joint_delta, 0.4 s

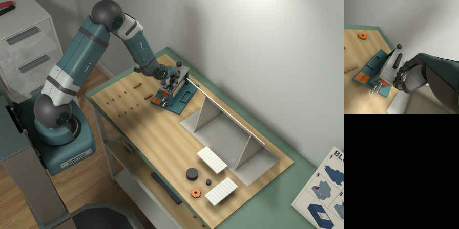R joints -12 45 116 -19 -9, 575 118 157, 3 -9 -100, 95 32 0, 17, tips 15 30 124, 22 61 125, 4 62 125. Torso joints 855. Base. Camera -62 -895 1467, 33 52 -78, 83 -56 -2

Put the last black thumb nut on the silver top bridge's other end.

R499504500496501485t501511497i499493498m500495498 B500500500
